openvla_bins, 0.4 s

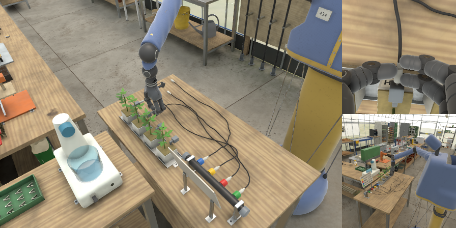R -89 -15 1386, 5 75 66, 64 49 -60, 3, tips 0 -14 158, 15 10 160, -15 12 160. Base. Camera 1849, -8 -73 -67

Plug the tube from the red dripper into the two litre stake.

120 132 124 128 128 128 0 128 128 128 128 128 128 128 128 128 128 128 128
